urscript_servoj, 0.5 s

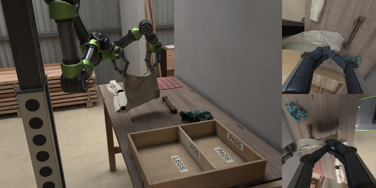R joints -66 -3 122 -52 -86 -126, 360 84 292, 33 0 -94, -94 0 -33, 0, tips 0 -5 145, 12 5 147, -12 3 146. L joints -15 14 109 -11 -94 -161, 535 112 292, -17 -3 -99, 98 14 -17, 0, tips 0 6 146, 12 -5 147, -12 -6 147. Torso joints 835. Base. Camera 103 -1332 685, 23 91 -35, 97 -26 -4
servoj([-1.1465, -0.0605, 2.1270, -0.9045, -1.5052, -2.2045]) # right
rq_move(255) # right
set_thumb([0.000, -0.005, 0.145]) # right
set_index([0.012, 0.005, 0.147]) # right
set_middle([-0.012, 0.003, 0.146]) # right
servoj([-0.2631, 0.2463, 1.8950, -0.1973, -1.6469, -2.8035]) # left
rq_move(255) # left
set_thumb([0.000, 0.006, 0.146]) # left
set_index([0.012, -0.005, 0.147]) # left
set_middle([-0.012, -0.006, 0.147]) # left
set_torso([0.835])
set_base([0.000, 0.000, 0.0000])

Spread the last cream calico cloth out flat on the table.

servoj([-1.1532, -0.0518, 2.1172, -0.9086, -1.5033, -2.2013]) # right
set_thumb([0.000, 0.002, 0.142]) # right
set_index([0.012, -0.002, 0.144]) # right
set_middle([-0.012, 0.000, 0.144]) # right
servoj([-0.2494, 0.2425, 1.8998, -0.1927, -1.6465, -2.8151]) # left
set_thumb([0.000, -0.003, 0.142]) # left
set_index([0.012, 0.001, 0.145]) # left
set_middle([-0.012, 0.001, 0.145]) # left
